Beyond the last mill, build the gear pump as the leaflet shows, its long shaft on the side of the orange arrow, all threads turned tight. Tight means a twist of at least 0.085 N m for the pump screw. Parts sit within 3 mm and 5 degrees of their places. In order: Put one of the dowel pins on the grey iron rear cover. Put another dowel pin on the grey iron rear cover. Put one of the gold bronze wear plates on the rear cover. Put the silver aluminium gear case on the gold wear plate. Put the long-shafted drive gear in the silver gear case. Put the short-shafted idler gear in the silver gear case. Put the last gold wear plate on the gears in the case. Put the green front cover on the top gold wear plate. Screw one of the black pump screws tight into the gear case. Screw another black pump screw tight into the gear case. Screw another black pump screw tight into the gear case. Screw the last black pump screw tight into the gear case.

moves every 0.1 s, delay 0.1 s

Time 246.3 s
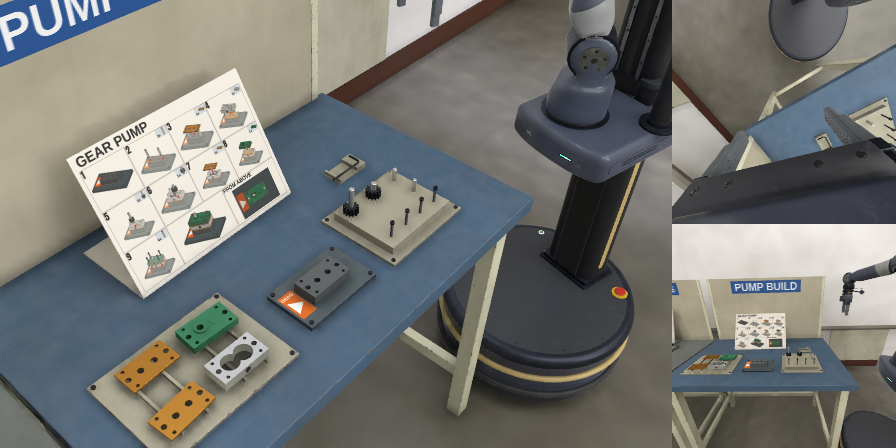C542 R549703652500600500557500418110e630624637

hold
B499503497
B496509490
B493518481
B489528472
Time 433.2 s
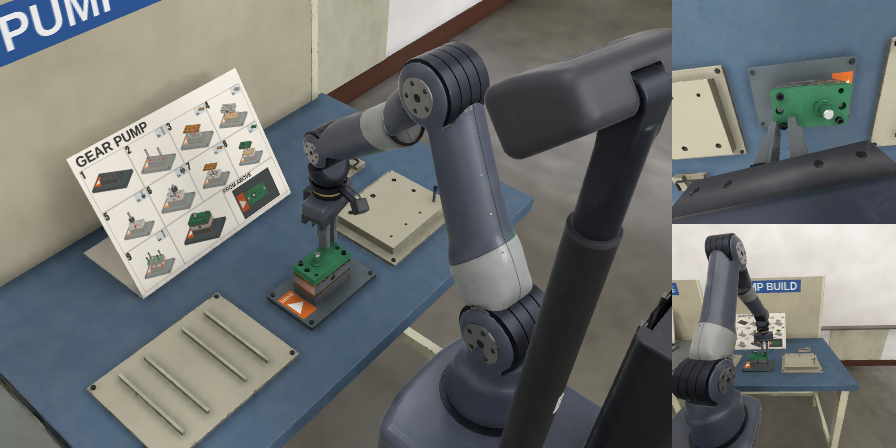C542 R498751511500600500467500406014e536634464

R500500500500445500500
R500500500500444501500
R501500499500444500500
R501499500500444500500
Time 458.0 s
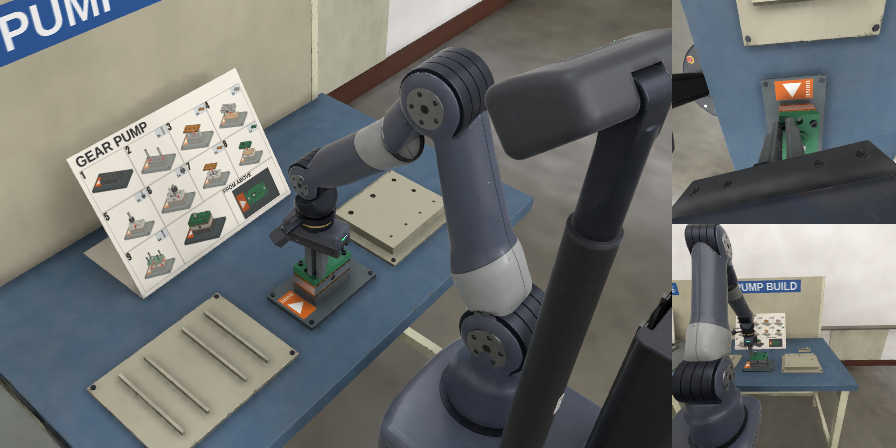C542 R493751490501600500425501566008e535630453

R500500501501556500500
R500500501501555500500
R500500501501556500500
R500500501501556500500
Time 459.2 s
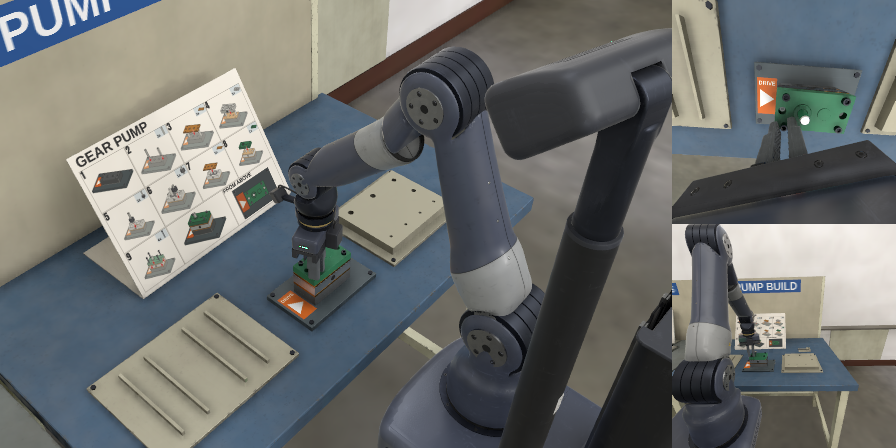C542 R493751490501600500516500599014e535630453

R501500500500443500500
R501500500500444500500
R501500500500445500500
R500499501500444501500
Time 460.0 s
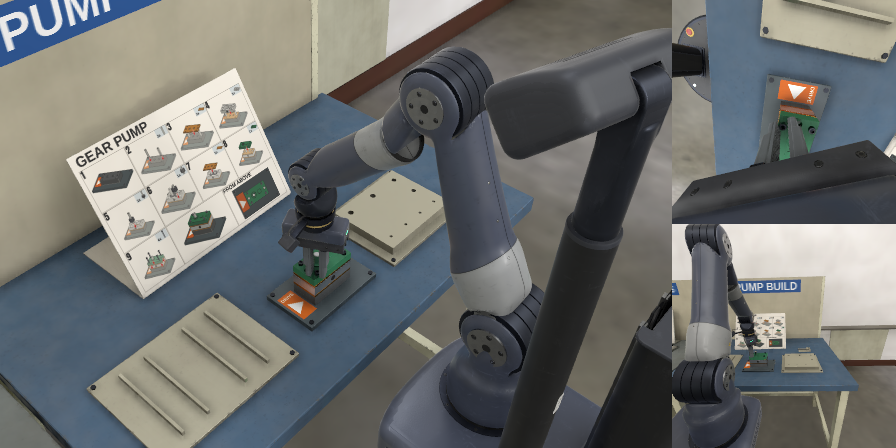C542 R493751490500600501400500505014e535630453

R500499499500444500500
R500500500499443500500
R501500500499444500500
R501499500500444500500
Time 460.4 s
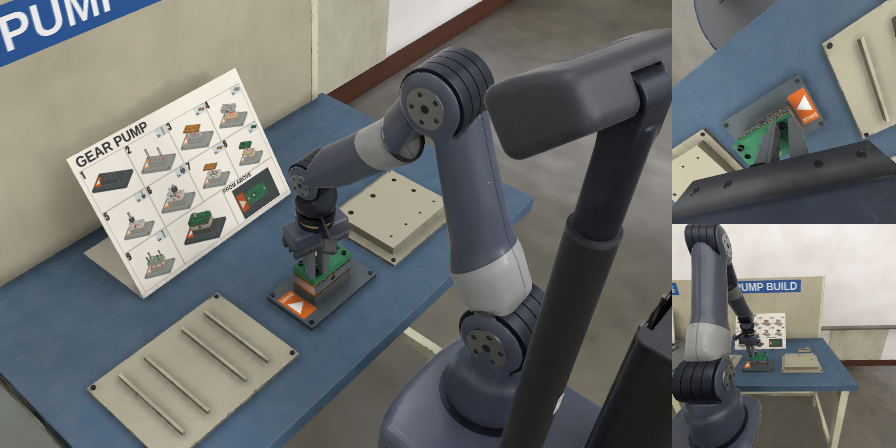C542 R493751490500600500423500436014e535630453

R501499500500445500500
R500499500500445500500
R499500501500444500500
R500500500499445500500
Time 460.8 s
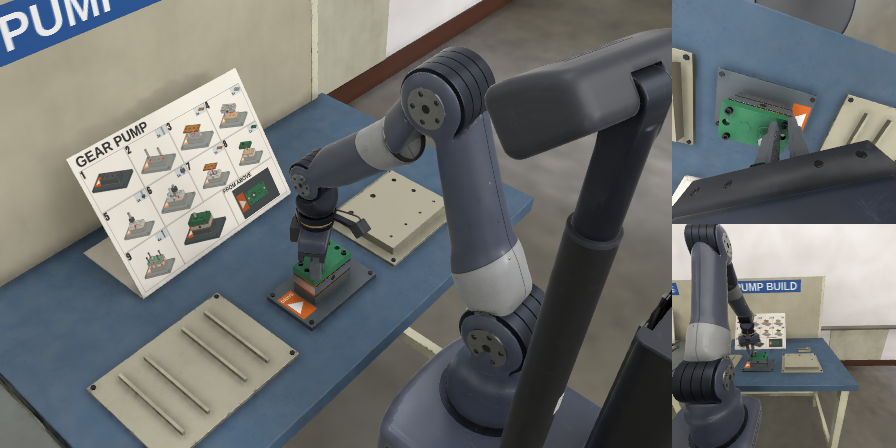C542 R493751490500600500505500400014e535630453

R501500500499444500500
R501499500500444501500
R500499500500444501500
R500500500500444500500
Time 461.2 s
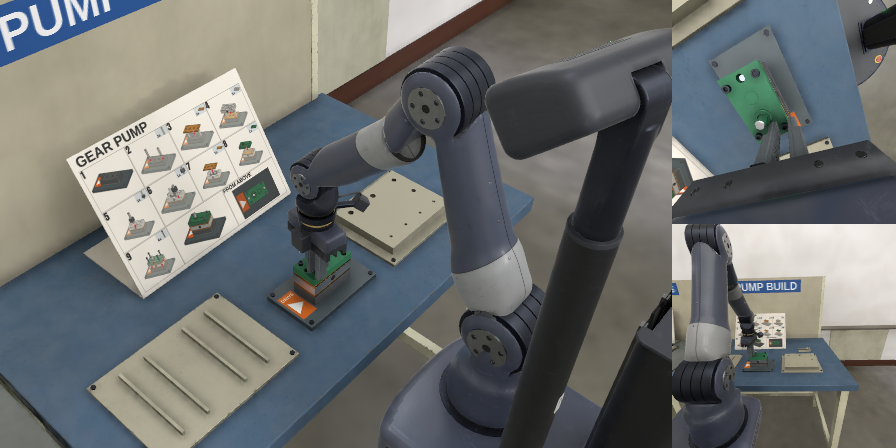C542 R493751490499600500570500429014e536630453

R501500500500444500500
R501499500500445500500
R501499500500444500500
R500499500500445500500
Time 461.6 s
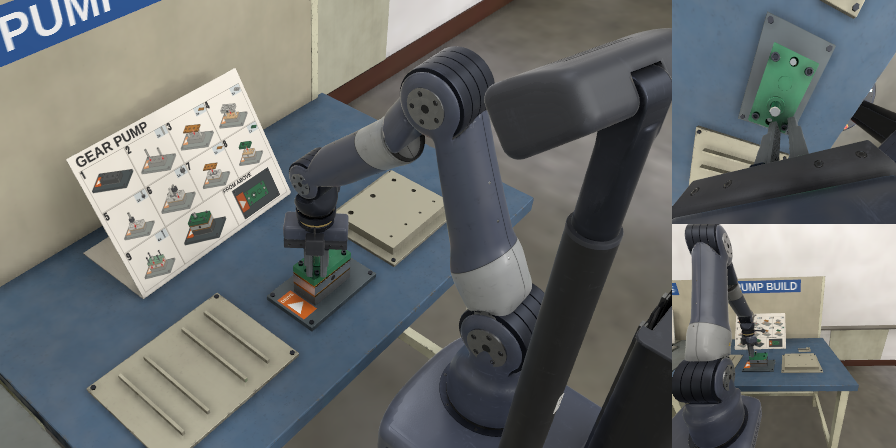C542 R493751490500600500600500505014e535630453

R501500500500452500486
R501500500500491500500
R501500500500532500500
R500500500500552500500
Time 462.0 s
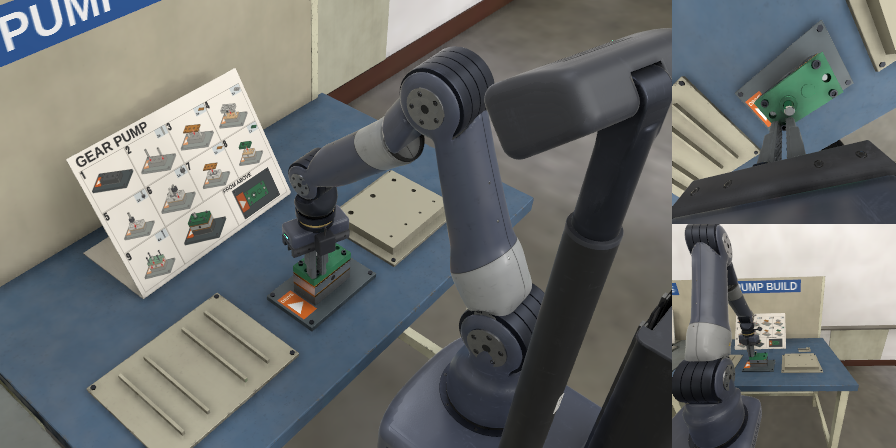C542 R493751490500600500592500540009e535630453

R500500500500556500500
R500500500500555501500
R500500500500556501500
R500500500501556500500
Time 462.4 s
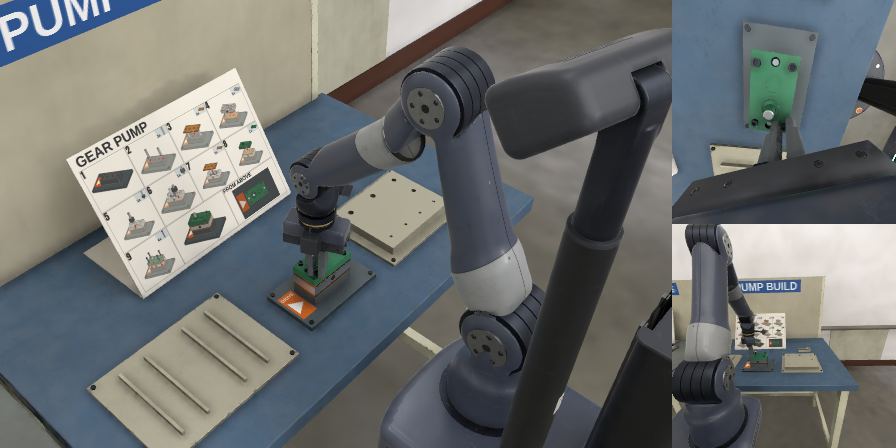C542 R493751490500600499591500460009e535630453

R500500500501555500500
R499499500500555500500
R499499500500556500500
R499499500501557501500
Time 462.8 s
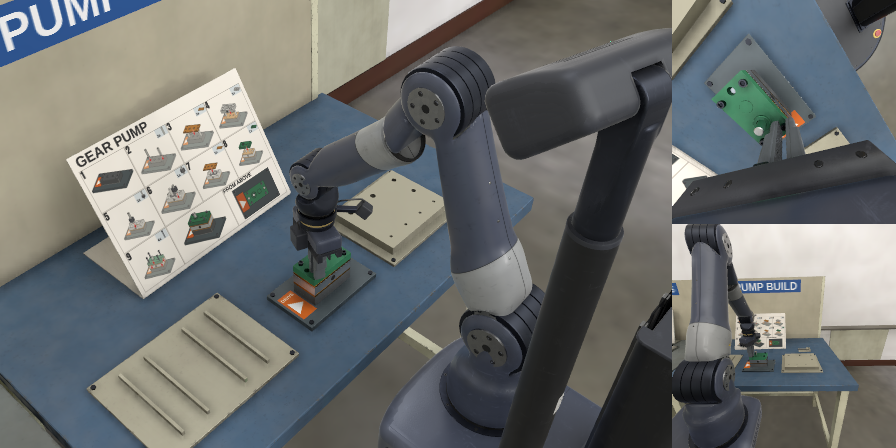C542 R493751490500600500532500405009e535630453

R499500501501556501500
R499499501501555501500
R499499501501555500500
R499499501500556500500
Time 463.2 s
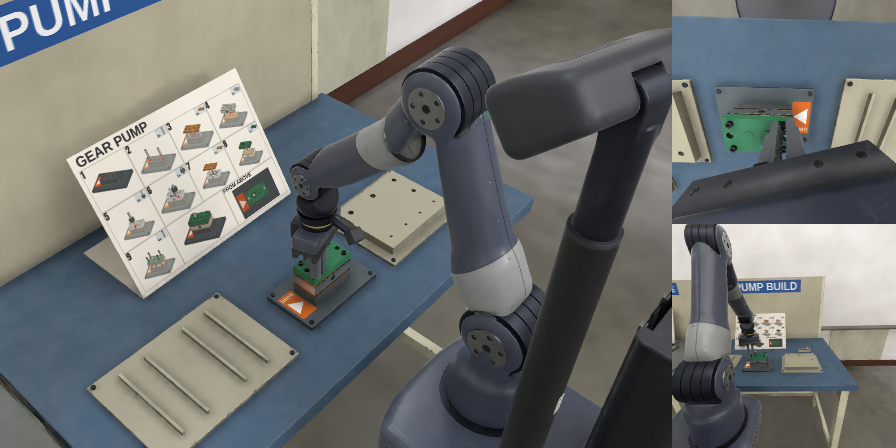C542 R493751490500600500451500413009e536630453

R499499501501556501500
R499500501501556501500
R500500501501556500500
R500499502501557500500
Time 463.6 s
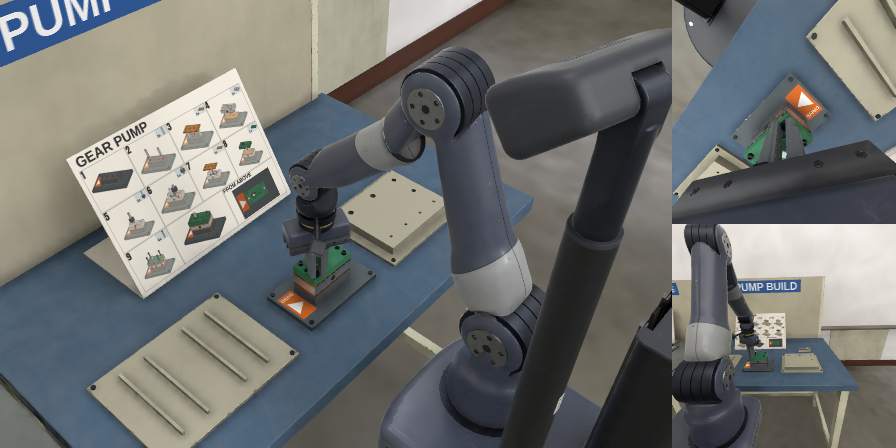C542 R493751489501600500401501489009e535630453

R500499502501555500500
R500499502501555500500
R500499501501555500500
R500499501501556500500
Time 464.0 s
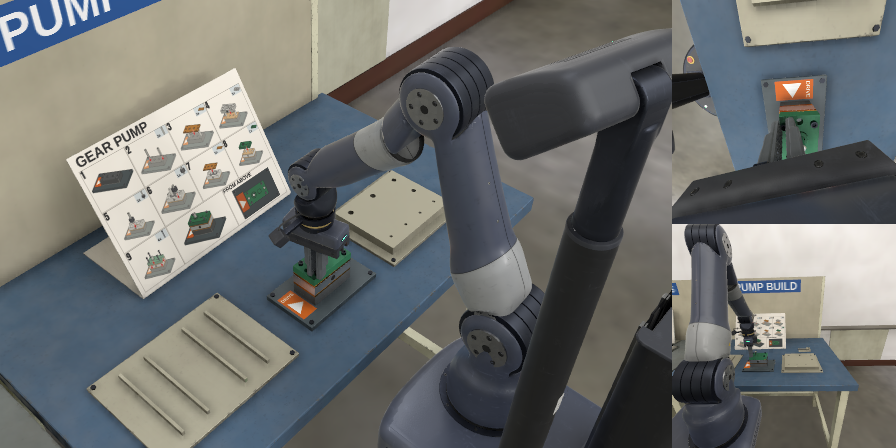C542 R493751489501600500425501566009e535630453

R501499501501555500500
R501499501501555500500
R501499501501556500500
R501499501501556500500
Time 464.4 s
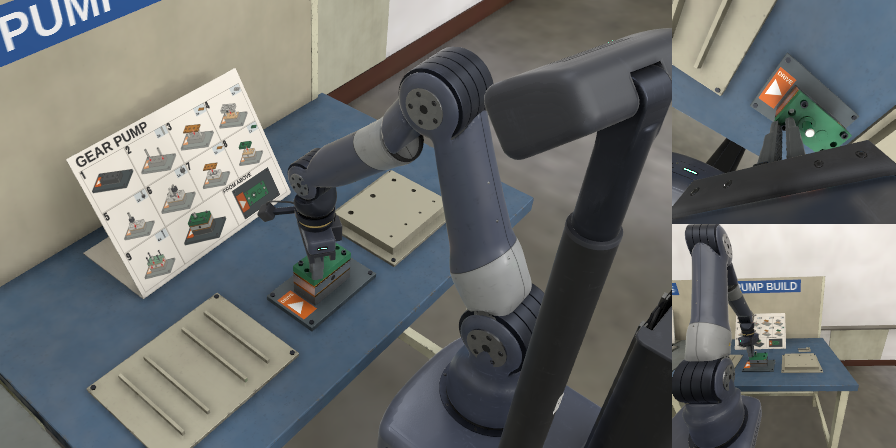C542 R493751490501600499499501600009e535630453

R501499501501551500500
R501499500501532500500
R501499500501512500500
hold
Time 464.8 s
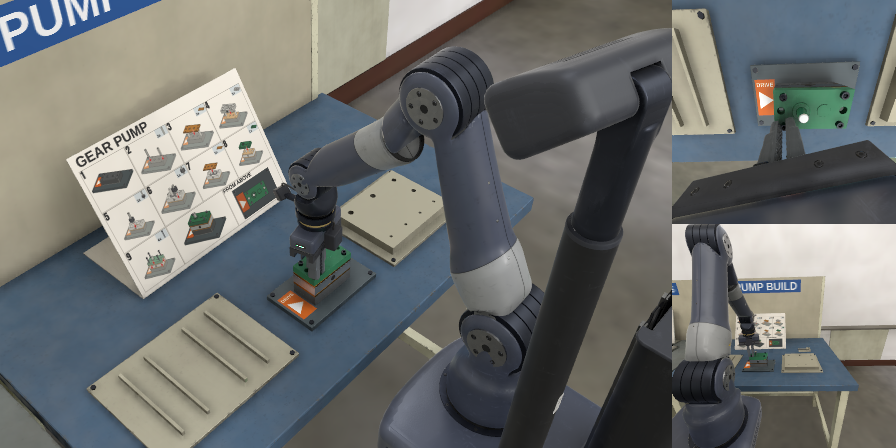C542 R493751490500600499547500589009e535630453

hold
R501499500500477500510
R501499500500453500505
R501499500500444500500
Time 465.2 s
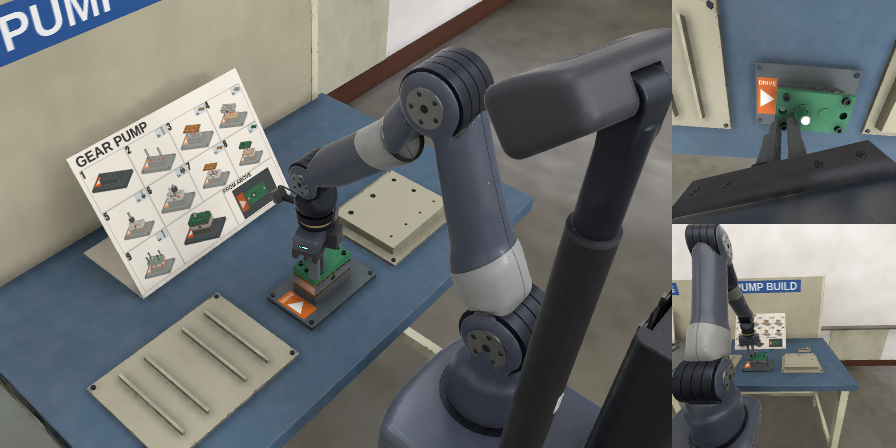C542 R493751490500600500525500597016e535630453

R500500501500445500500
R501500500500444500500
R501500500500444500500
R500499501500445500500
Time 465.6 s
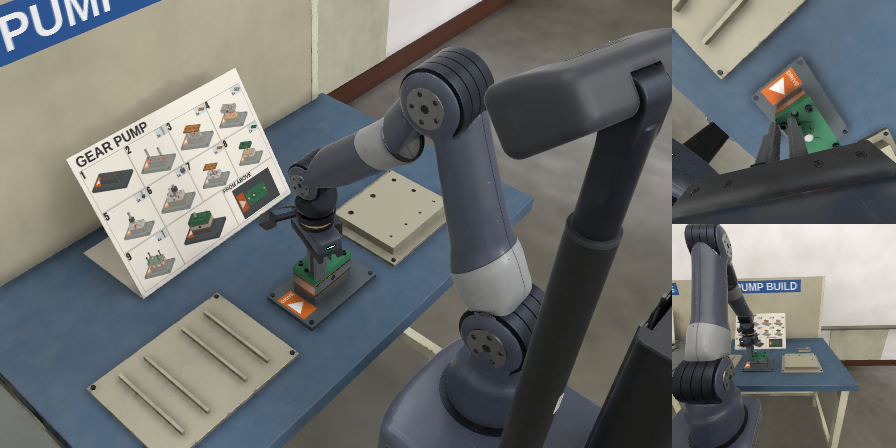C542 R493751490501600500445500583014e535630453

R500500501499445500500
R501500500499444500500
R501500500500444500500
R501499499500445500500
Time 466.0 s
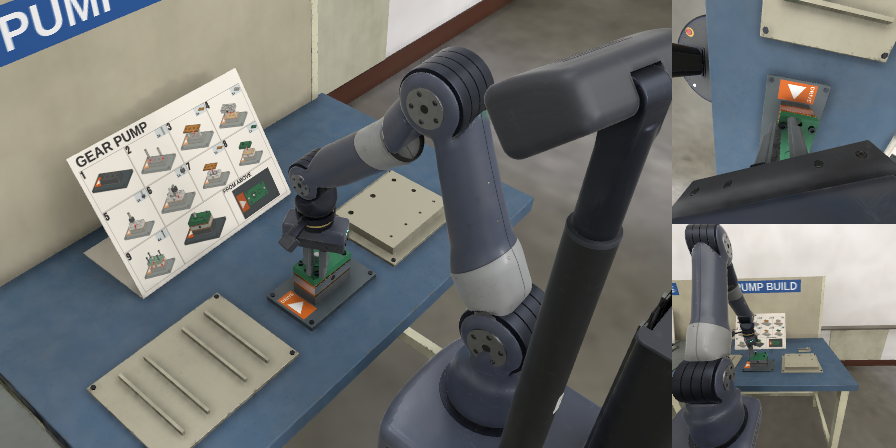C542 R493751490500600500401500515014e535630453

R501499499500444500500
R501500500499444500500
R500500500499445500500
R500499500500445500500
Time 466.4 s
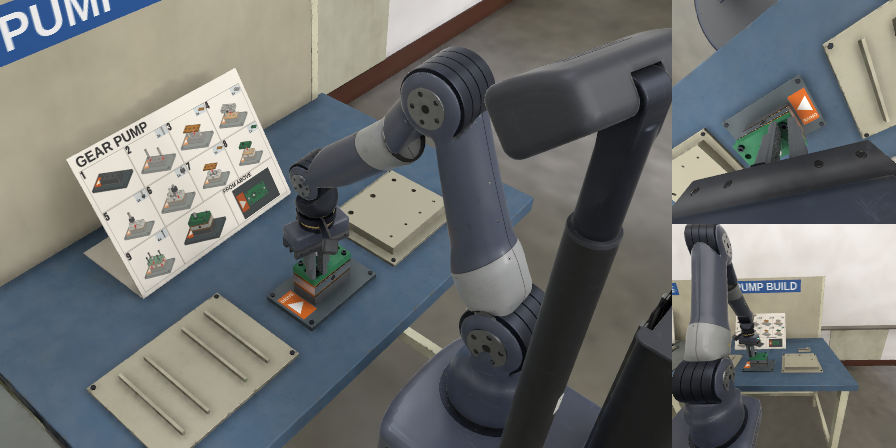C542 R493751490500600500423500437014e535630453

R501499500500445500500
R501500500500444500500
R500500501500444500500
R500500500499444500500
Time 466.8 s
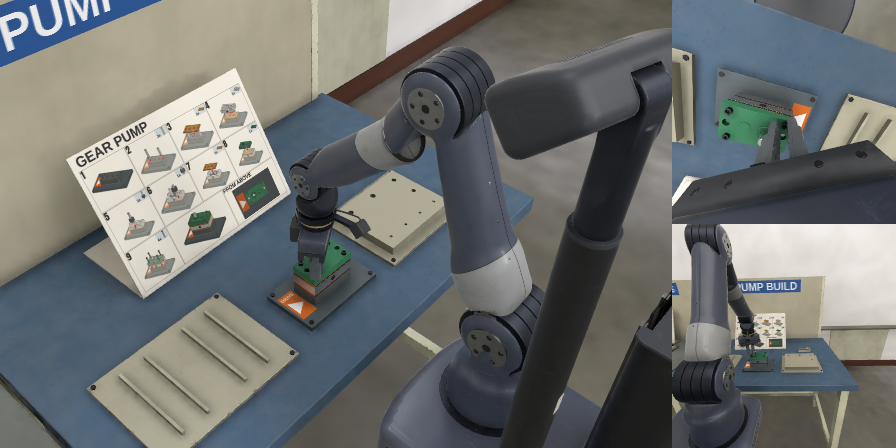C542 R493751490500600500505500400014e535630453

R501499500499444500500
R501499500500444500500
R500499500500444501500
R499500500500444501500
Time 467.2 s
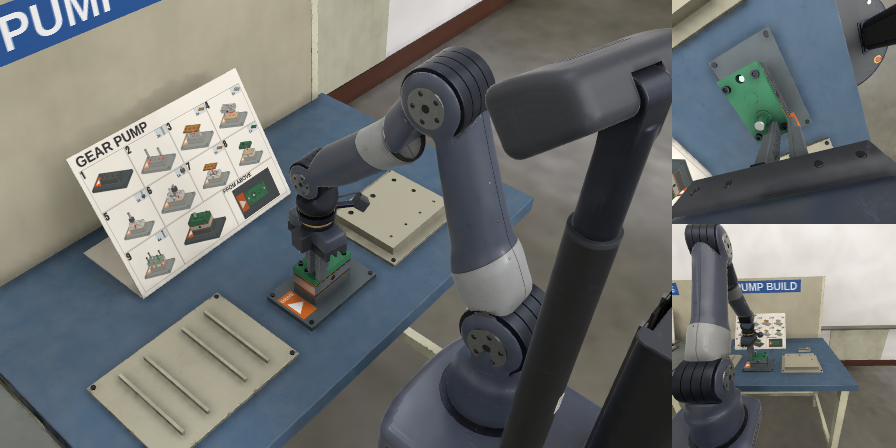C542 R493751490500600500578500437014e535630453

R501500500500445500500
R501500500500444500500
R501499500500444500500
R501499500500444500500
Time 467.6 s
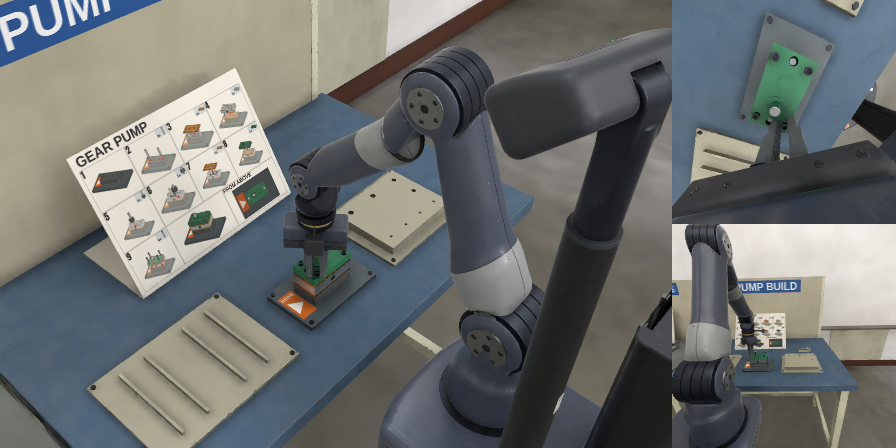C542 R493751490500600500600500504014e535630453

R501500500500452500486
R501500500500491500500
R501500500500532500500
R500500500500551500500
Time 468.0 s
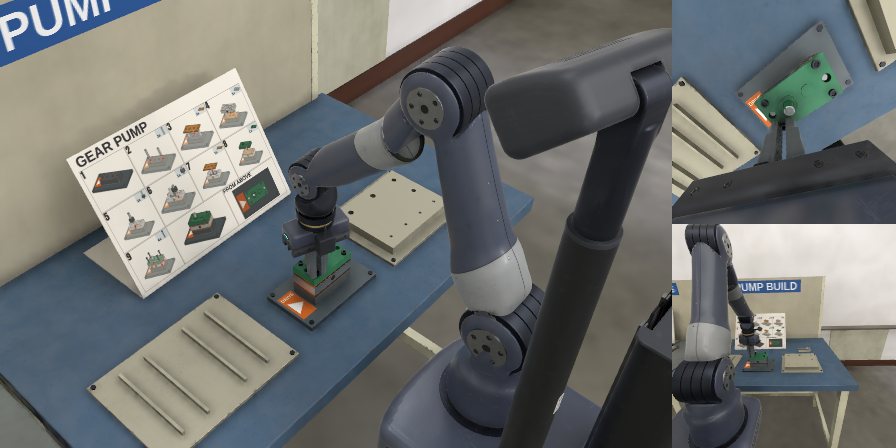C542 R493751490500600500592500540008e535630453

R500500500500555500500
R500500500500557500500
R500500500500557500500
R500500500501556500500
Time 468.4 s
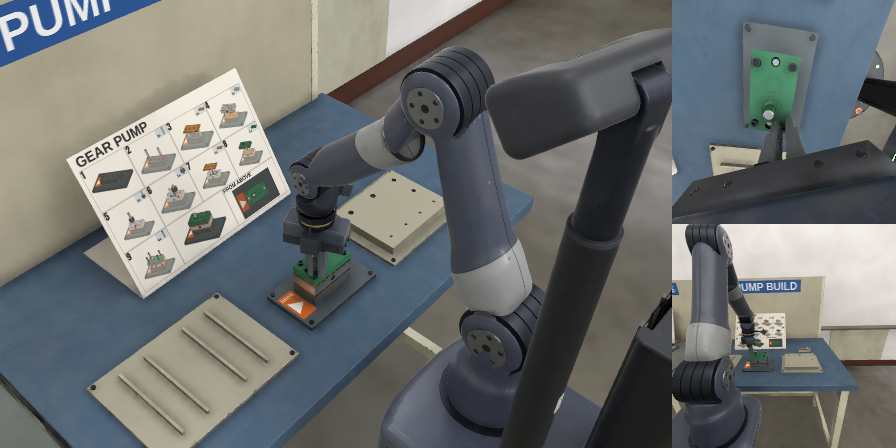C542 R493751490500600499592500460008e535630453

R499500500501556500500
R499500500500556500500
R499500500500556501500
R499500500501556501500
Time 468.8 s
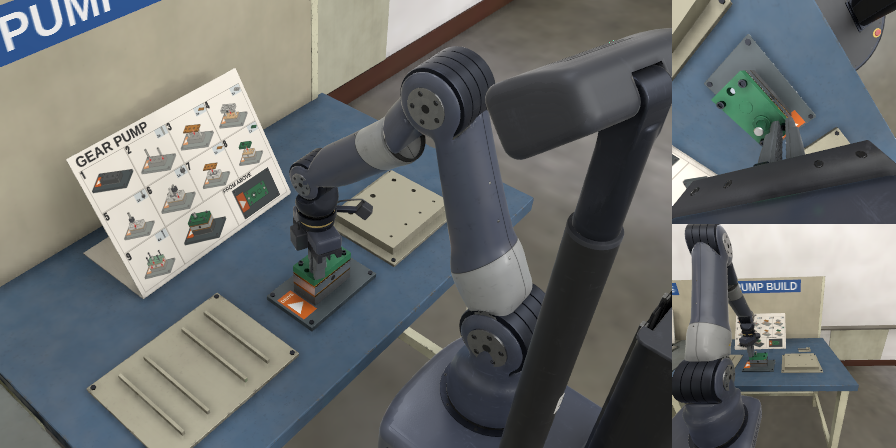C542 R493751490500600500522500402008e535630453

R499500501501556500500
R499500501500555500500
R499500501501556501500
R499500501501556501500
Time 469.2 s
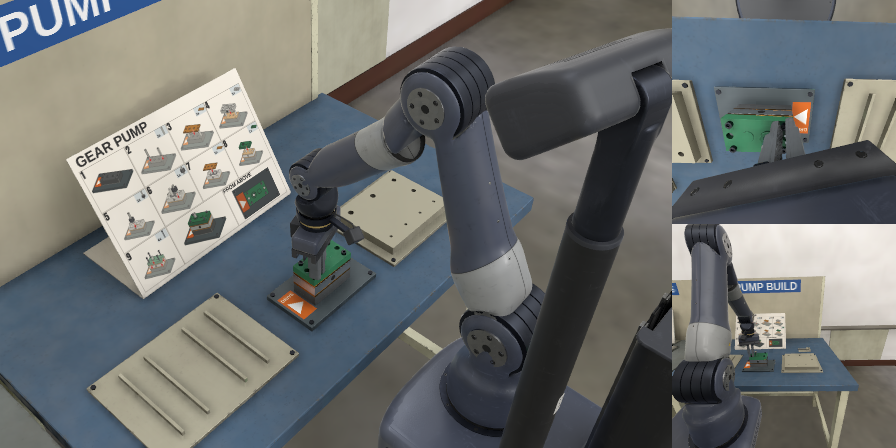C542 R493751490500600500451500413008e535630453

R499500501501556501500
R499500501501556500500
R499500501501556500500
R500500502501555501500
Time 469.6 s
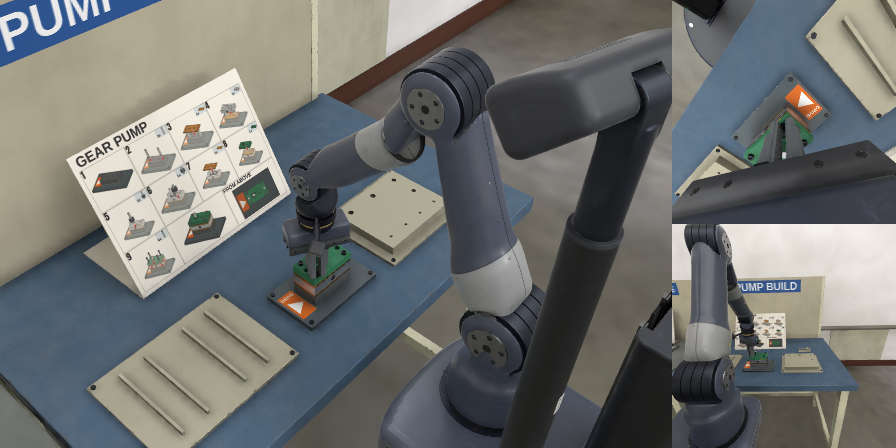C542 R493751489501600500402501478008e535630453

R500499502501555501500
R500499502501556500500
R500499501501556500500
R500499501501557500500
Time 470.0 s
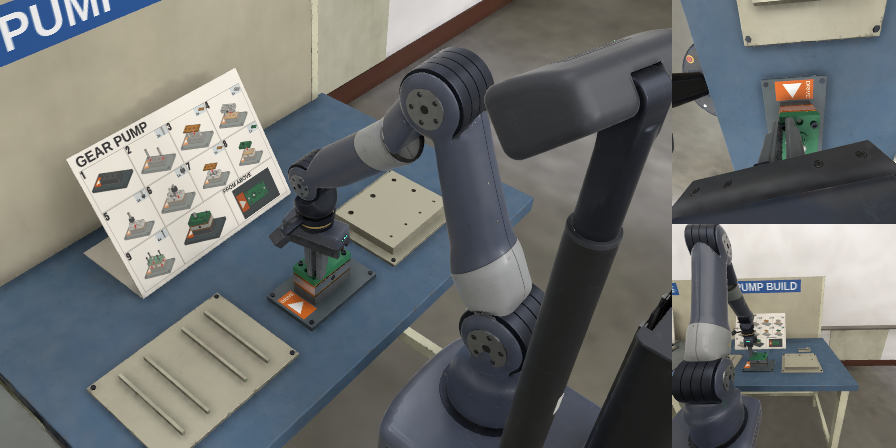C542 R493751489501600500425501566008e535630453

R501499501501556500500
R501499501501555500500
R501499501501555500500
R501499501501556500500
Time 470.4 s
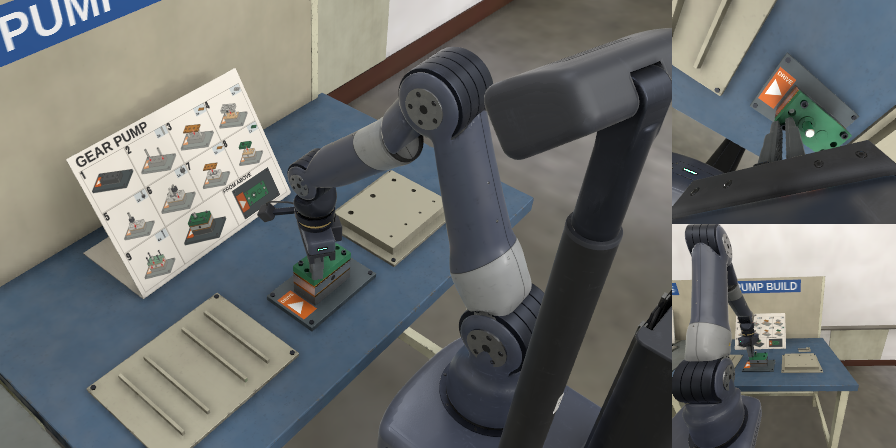C542 R493751490501600500488501599008e535630453

R501500501501552500500
R501499500501532500500
R501499500501512500500
hold
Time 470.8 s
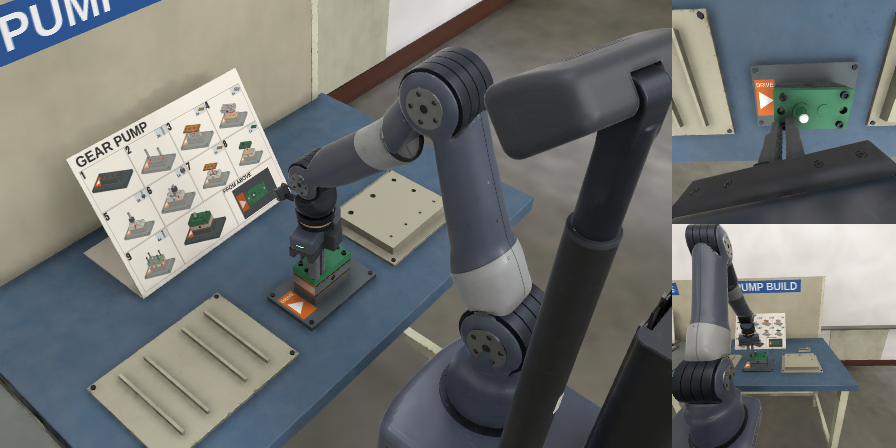C542 R493752490500600500547500588008e535630453

hold
R501499500500476500510
R501499500500453500506
R501499500500445500500
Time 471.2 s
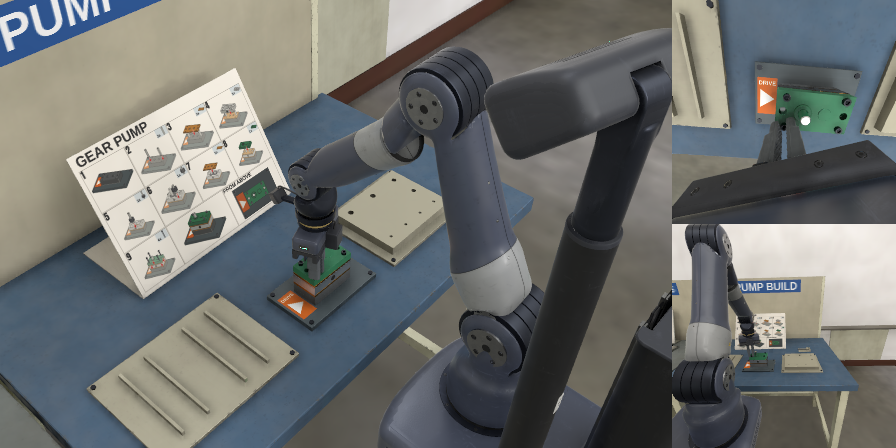C542 R493751490500600500525500597014e535630453

R500500501500444500500
R501500500499444500500
R501500500499445500500
R500500501500445500500
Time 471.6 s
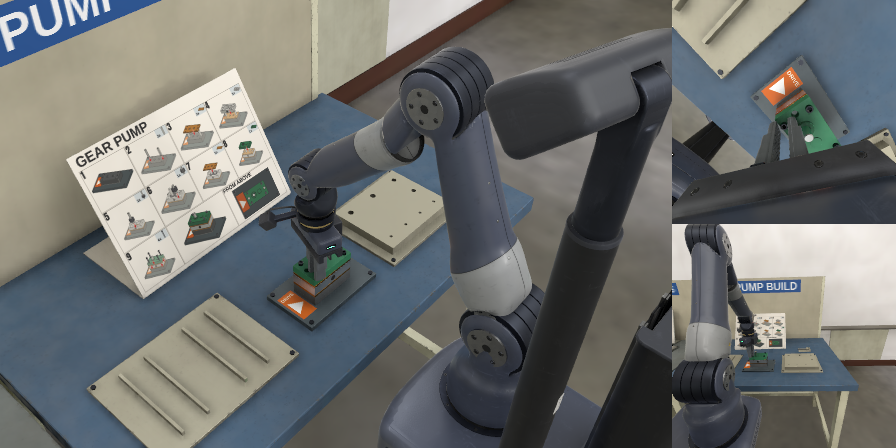C542 R493751490501600500437500577014e535630453

R500500501500444500500
R501499500500444500500
R501499500499445500500
R501500499499444500500
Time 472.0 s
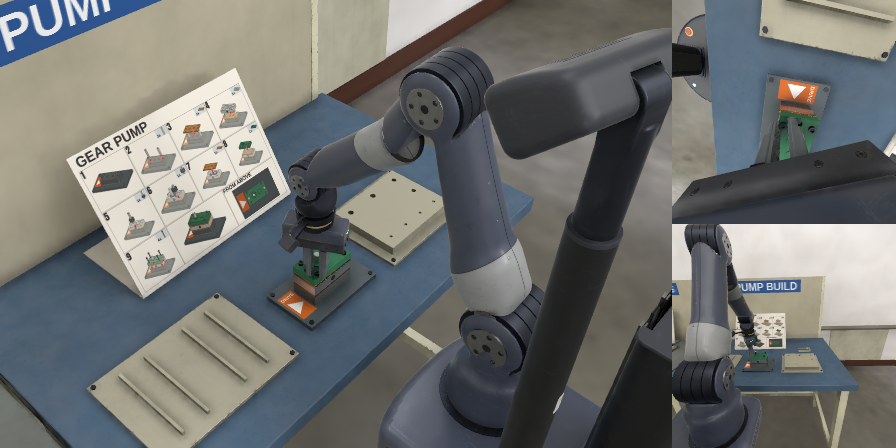C542 R493751490500600501401500515014e535630453

R500500500500445500500
R500499500500445500500
R501499500499444500500
R501500500499444500500
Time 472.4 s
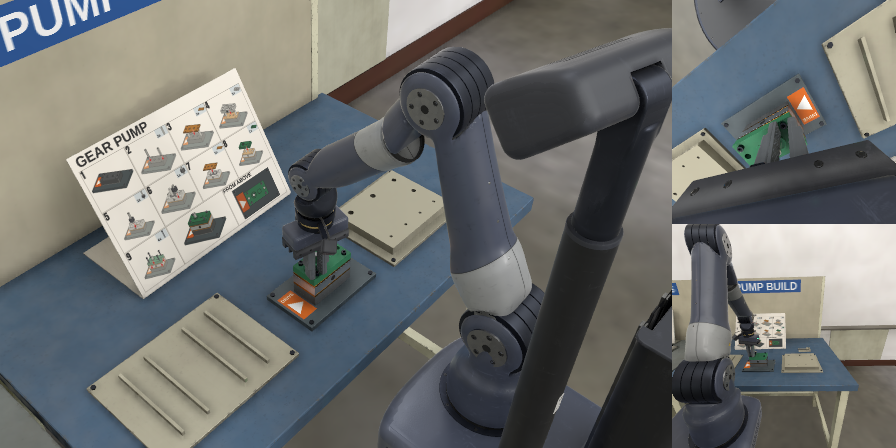C542 R493751490500600501422500437014e535630453

R501500500500444500500
R500500500500445501500
R499500501500445501500
R500499500500444500500
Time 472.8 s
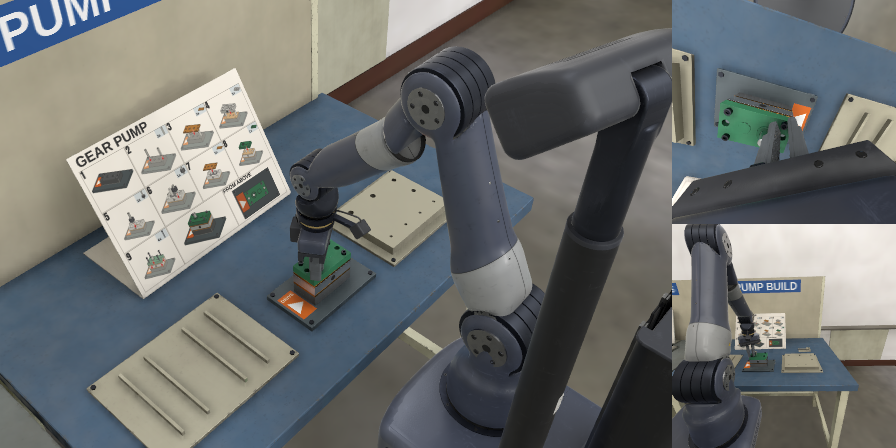C542 R493752490499600500505500400014e535630453

R501499500500444500500
R501500500500444500500
R500500500500444500500
R499500500500444500500
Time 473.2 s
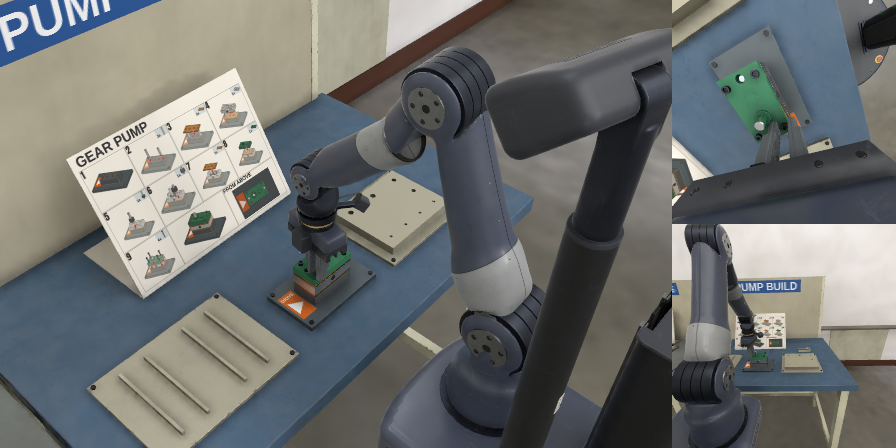C542 R493751490500600500570500429014e536630453

R501499500499444500500
R501499500499445500500
R501500500500445500500
R501500500500444500500
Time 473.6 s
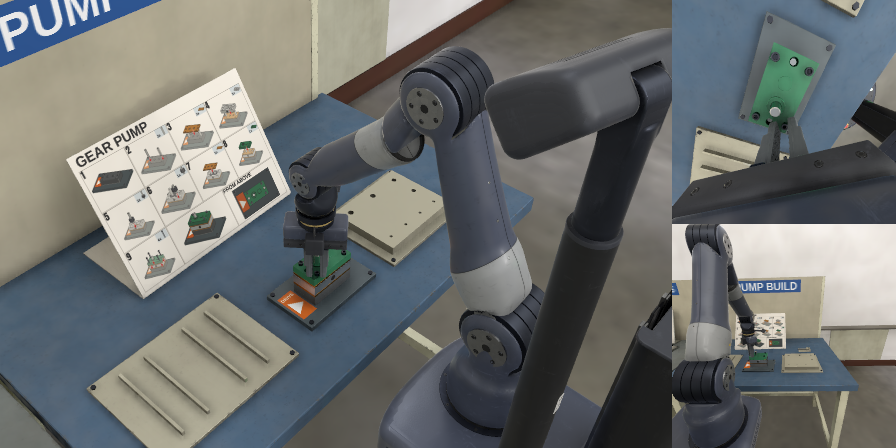C542 R493751490500600499600500505014e535630453

R501499500500452500486
R501499500500490501500
R501500500500532501500
R501500499500552500500
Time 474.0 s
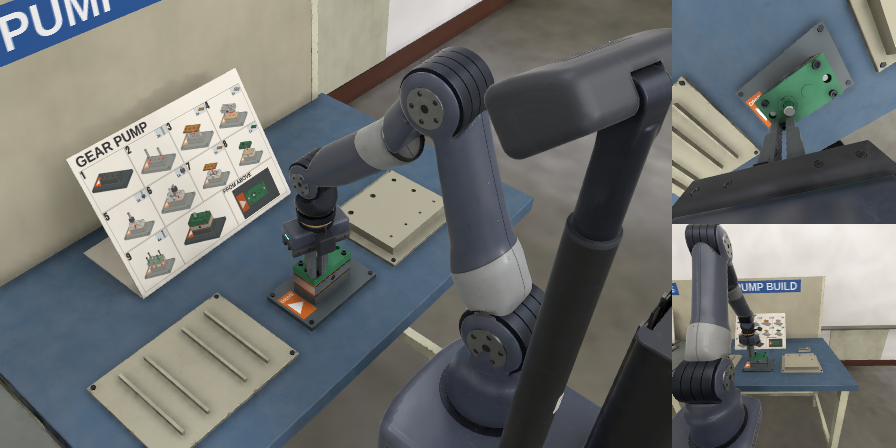C542 R493751490500600500595500532009e535630453

R500500499500556500500
R500500499500556500500
R500500499500557500500
R500500500500556500500
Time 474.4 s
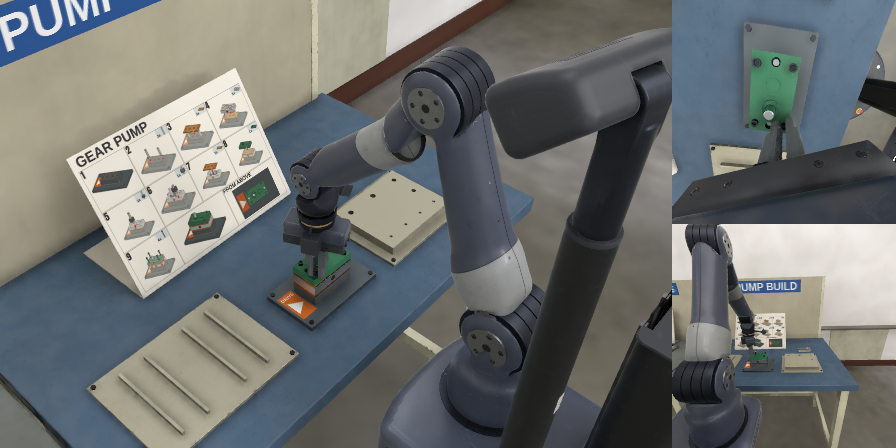C542 R493751490500600500587500450009e536630453

R499500500500555500500
R499500500500556500500
R499500500500556500500
R499500500500556500500
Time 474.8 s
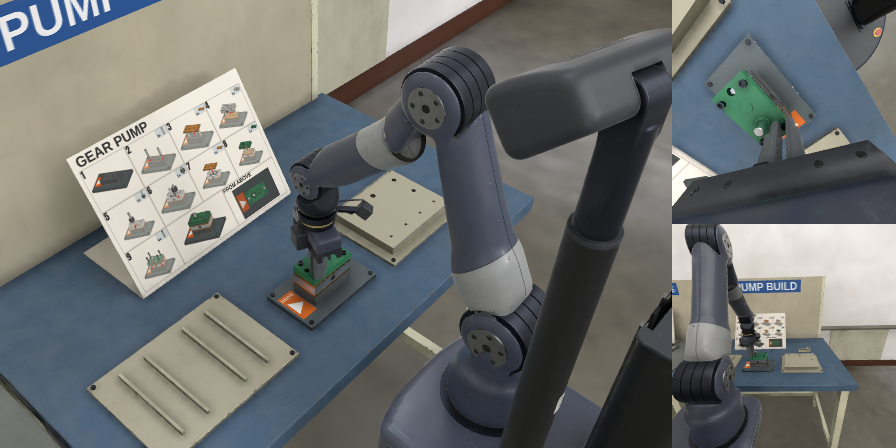C542 R493751490500600500531500405009e536630453

R499500500501556500500
R499500501501556500500
R499500501501555501500
R499500501501555501500
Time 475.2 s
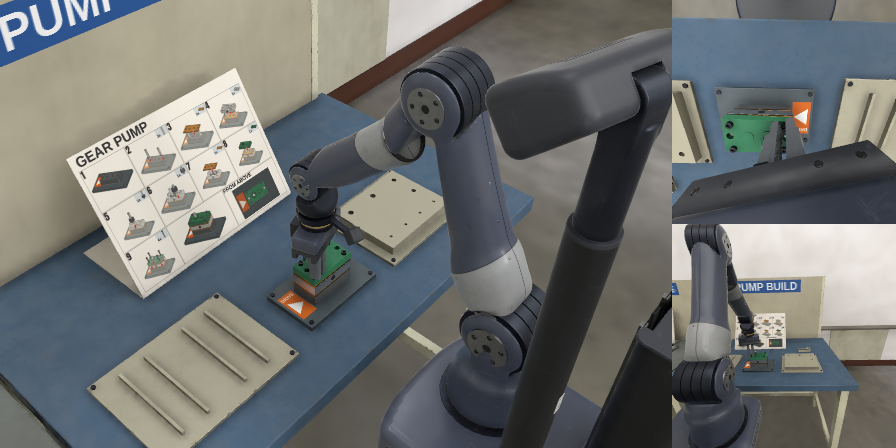C542 R493751490500600500451500413009e535630453

R499500501501556501500
R499500501501556500500
R499500502501556500500
R500500502501556501500
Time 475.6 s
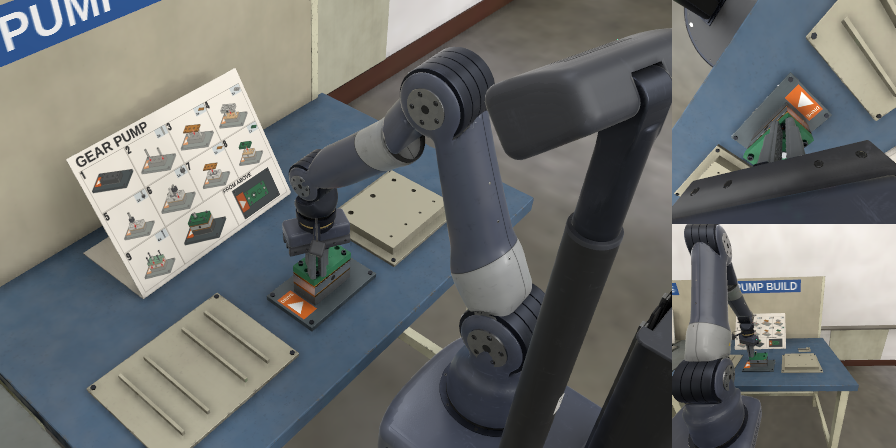C542 R493751489501600500402501478009e535630453

R500500502501556501500
R500500502501556500500
R500500502501556500500
R501500502501555500500
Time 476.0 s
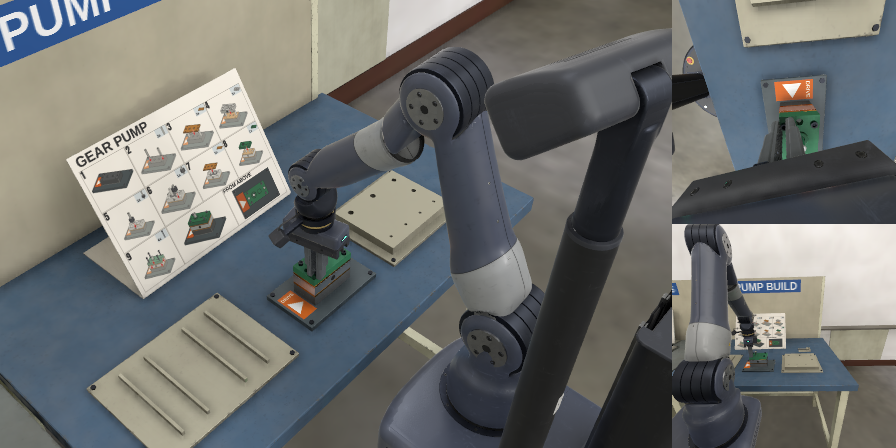C542 R493751489501600500419501558009e535630453

R501500501501555500500
R501500501501555500500
R501500501501555500500
R501500501501556500500
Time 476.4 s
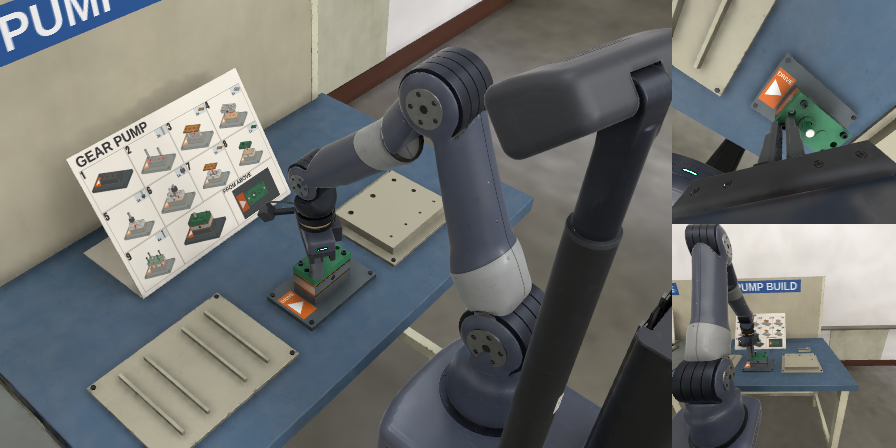C542 R493752490501600500498500600009e535630453

R501499501501553500500
R501499500500532500500
R501499500500511500500
R501499500500502500500
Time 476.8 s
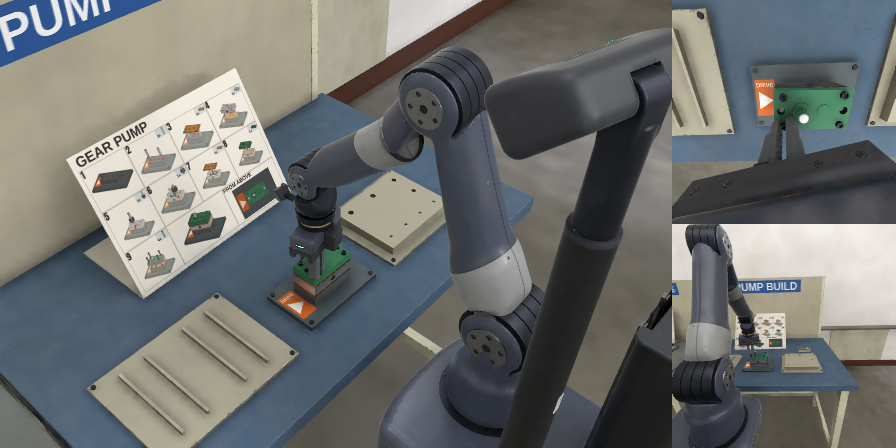C542 R493752490500600499546500589009e535630453

hold
R501499500500496500510
R501499500500477500505
R501499500500456500500
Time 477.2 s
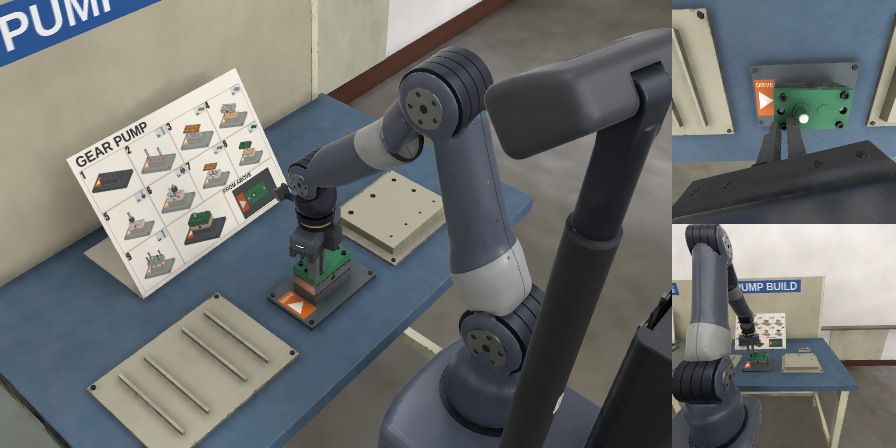C542 R493751490501600499541500591014e535630453

R501500501500446500500
R501500500500445500500
R501500500500445500500
R500500500499444500500
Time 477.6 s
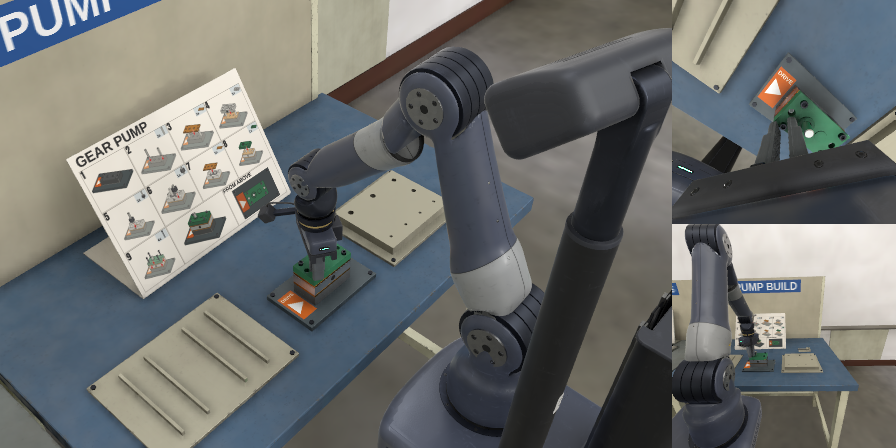C542 R493752490501600500454500589013e535630453

R500499500499444500500
R500500500500445500500
R501500500500444501500
R501500500499443500500
